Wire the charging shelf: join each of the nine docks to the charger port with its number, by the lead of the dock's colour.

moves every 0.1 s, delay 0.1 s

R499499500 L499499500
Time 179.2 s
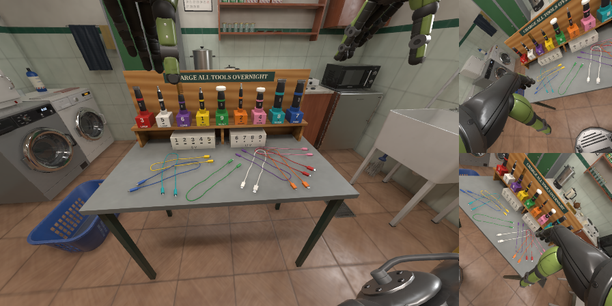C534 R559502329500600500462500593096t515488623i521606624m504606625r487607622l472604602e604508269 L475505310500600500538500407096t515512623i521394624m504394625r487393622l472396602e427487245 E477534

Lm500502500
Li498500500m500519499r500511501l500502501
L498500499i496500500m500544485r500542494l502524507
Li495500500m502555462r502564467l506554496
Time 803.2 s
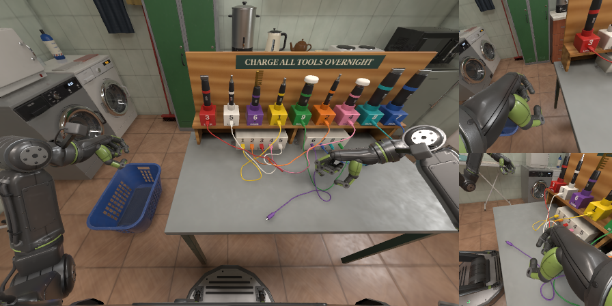C546 R573601316464586464425496566016t517525607i517569608m507543574r490540566l479539559e622586251 L412593335543588517528505404017t517475606i517431607m506456574r490460566l478461559e394612257 E500546

B500537500
B500533499
R501499499 B500528500
B500522500
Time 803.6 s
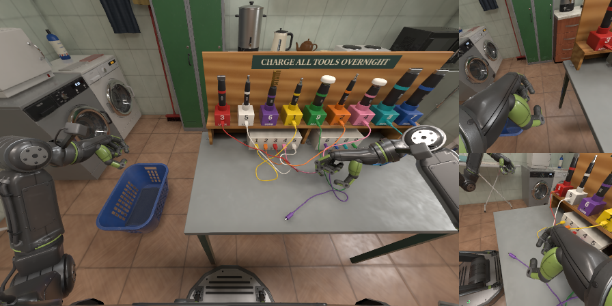C546 R573601316464586464425496566016t517525607i517569608m507543574r490540566l479539559e622586251 L412594335544588517528504404017t517475606i517431607m506456574r490460566l478461559e394612257 E500546

B501518500
B500513500
B500508500
hold
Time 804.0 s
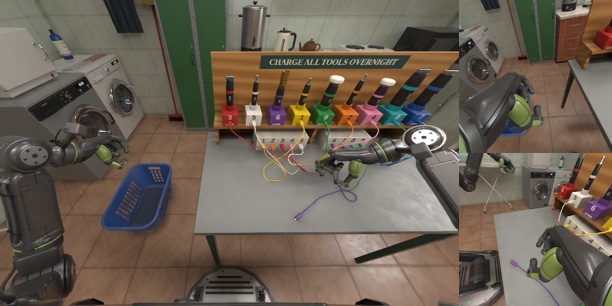C546 R573601316464586464425496566016t517525607i517569608m507543574r490540566l479539559e622586250 L412594335544588517528504404017t517475606i517431607m506456574r490460566l478461559e394612257 E500546

hold
hold
R498510496
R493521493
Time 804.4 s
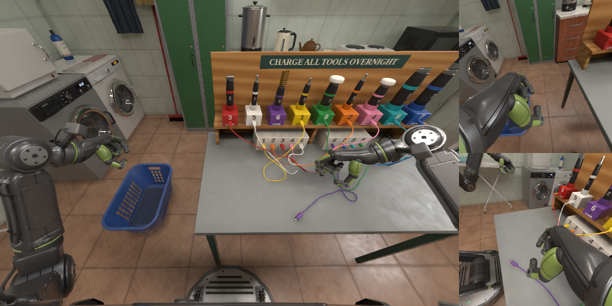C546 R572603316463586464425496566016t517525607i517569608m507543574r490540566l479539559e621587250 L412593335543589517528505404017t517475606i517431607m506456574r490460566l478461559e393612257 E500546

R490531490
R489537489
R488539488499499500500
R489538489
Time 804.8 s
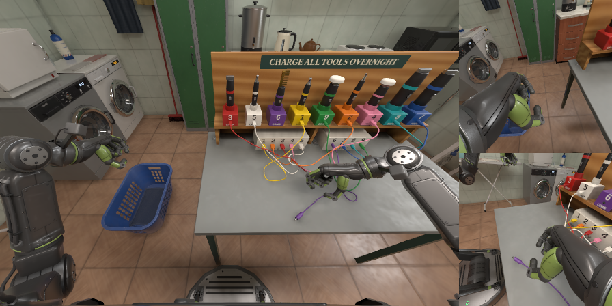C546 R568618311464585462425497566016t517525607i517569608m507543574r490540566l479539559e619593244 L412593335543589517528505404017t517475606i517431607m506456574r490460566l478461559e393612257 E500546

R491530491
R493522493
R496511496
hold
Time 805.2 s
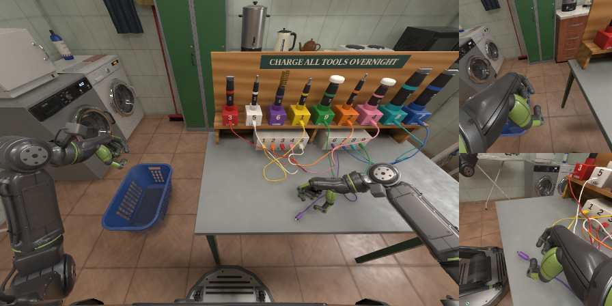C546 R565629308464585462424497565016t517525607i517569608m507543574r490540566l479539559e617597241 L412593335543589517528505404017t517475606i517431607m506456574r490460566l478461559e393612257 E500546

hold
hold
R498503497500504500500t500502499i500498499
R495507494500508500500t501508497i501492497m500500498r500501498l500500499
R492510491500511499500t501504499i501496499m500501500r500501500l500499500
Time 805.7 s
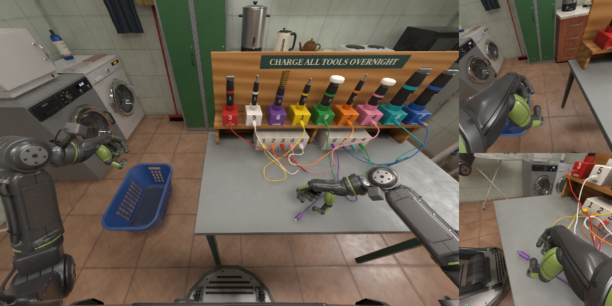C546 R564630307462585464428497570012t517528606i517567607m507543573r490540566l479540559e617597237 L412593335543589517528505404017t517475606i517431607m506456574r490460566l478461559e393612257 E500546

R491512490500513499500t501509497i501492497m500500498r500501498l500500498
R492511491500512500500t500497502i500503502m500500502r500500501l500500501
R493509493500510500500i499504502l500500501
R495509495500507500500
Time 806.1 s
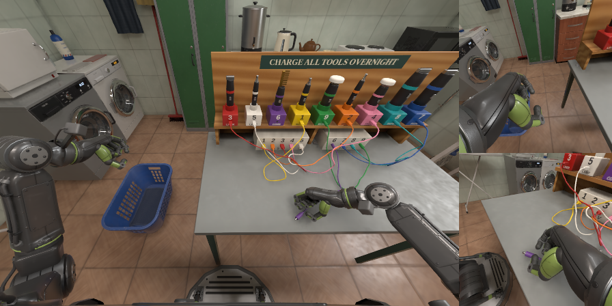C546 R560635304457586471442498581009t518530606i518565607m507543574r490541565l479539559e616598228 L412593335543589517528505404017t517475606i517431607m506456574r490460566l478461559e393612257 E500546

R498510498500504500500
R499511499
R499511499t500499500
hold
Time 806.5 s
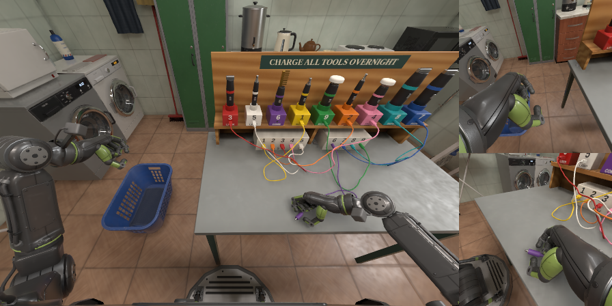C546 R559640304456586473444498583013t518528607i517567608m507543575r490540566l479539560e615600226 L412593335543589517528505404017t517475606i517431607m506456574r490460566l478461559e393612257 E500546

R500501500
hold
hold
Rt499499500m499500500
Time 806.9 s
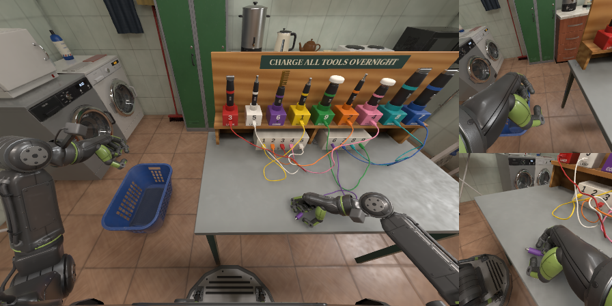C546 R559640304456586473444498583013t518527606i517567608m507543574r490540566l479539560e615600226 L412593335543589517528505404017t517475606i517431607m506456574r490460566l478461559e393612257 E500546

hold
R501501500t498499501m499501500
Rt499504501i500495500
hold
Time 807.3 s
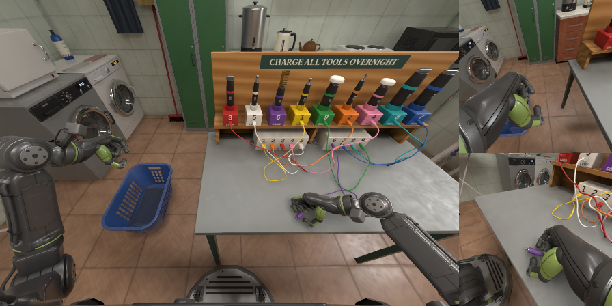C546 R559641304456586473444498583013t518527606i517567608m506544574r490540566l479539560e615600226 L412593335543589517528505404017t517475606i517431607m506456574r490460566l478461559e393612258 E500546

Rt499504500i501495500m501500500
R500501500t499503500i501495500
Ri501495500
Rt499498501i501495500
